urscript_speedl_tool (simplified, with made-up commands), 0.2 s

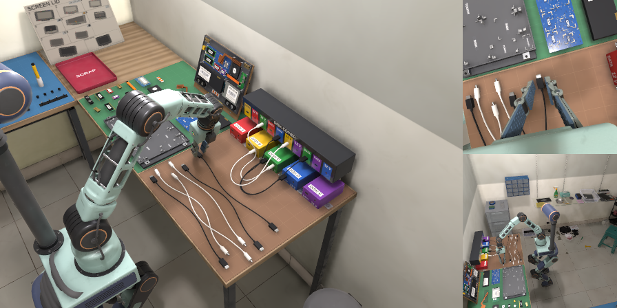R -136 1046 1122, -20 94 27, 80 0 60, 27. Base. Camera 1082, -1 69 72, 100 1 0

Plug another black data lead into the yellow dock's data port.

speedl(in_tool([-0.016, 0.002, 0.047, 0.02, 0.00, -0.04]), a=5)
rq_move(204)
set_base([0.000, 0.000, 0.00])
